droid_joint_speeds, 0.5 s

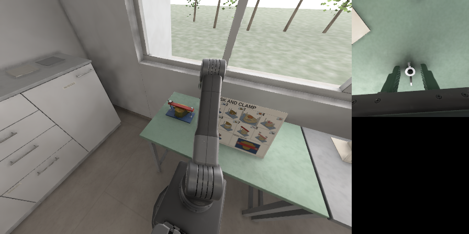R joints -15 66 57 0 57 43, 704 111 865, 0 0 -100, 46 89 0, 40. Torso joints 522. Base. Camera -95 34 1564, 62 29 -73, 42 -91 0

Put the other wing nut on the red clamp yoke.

[0.00, -0.04, 0.00, 0.00, 0.04, 0.04, 1.00, 0.000, 0.000, 0.000, 0.000]
